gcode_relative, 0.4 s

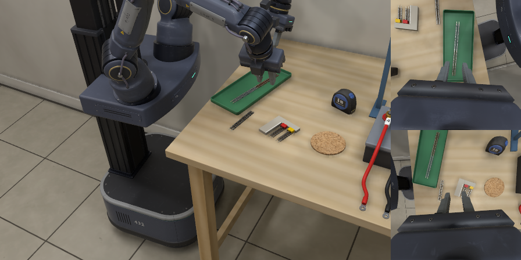R 531 -175 971, 2 37 -93, 100 -6 0, 28. L 458 75 916, -16 -34 -93, -91 42 0, 31. Camera 850 -1216 1714, -36 67 -65, 91 41 -8

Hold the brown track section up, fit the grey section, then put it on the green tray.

T2 G91 G1 X0.5 Y-0.8 Z2.3
